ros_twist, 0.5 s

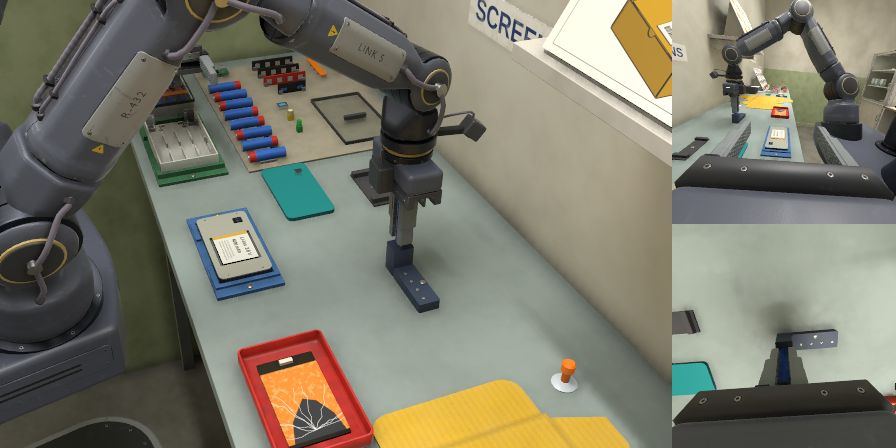R 508 -292 64, 0 0 -100, -21 -98 0, 12. L 372 100 163, -20 -98 0, -98 20 0, 94. Base. Camera -14 -908 640, 46 68 -58, 83 -55 1

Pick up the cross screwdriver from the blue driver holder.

right_twist: {linear: {x: 0.000, y: -0.001, z: 0.079}, angular: {x: -0.01, y: 0.01, z: 0.04}}
right_gripper: {position: 0.000}
left_twist: {linear: {x: -0.001, y: 0.000, z: 0.000}, angular: {x: 0.00, y: 0.00, z: 0.00}}
left_gripper: {position: 0.094}
cmd_vel: {linear: {x: 0.000, y: 0.000}, angular: {z: 0.000}}
